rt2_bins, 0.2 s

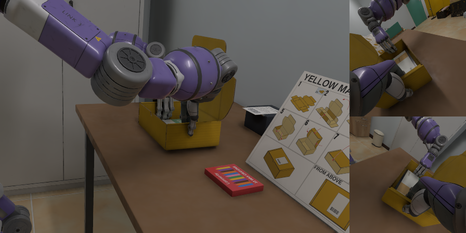R 544 -120 825, 0 -4 -100, -1 100 -4, 4, tips 15 37 124, 21 56 126, 4 56 126, -13 56 122. L 544 120 787, 0 -4 -100, 0 100 -4, 4, tips 15 -37 124, 20 -56 126, 4 -56 125, -13 -56 122. Base. Camera 108 -989 1172, 39 87 -31, 92 -38 8

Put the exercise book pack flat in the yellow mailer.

0 128 126 122 132 128 127 255 126 116 133 129 136 131 128 131 130 127 131 129 128 127 128 133 127 127 255 127 140 133 128 122 131 128 125 129 128 126 129 128 128 128
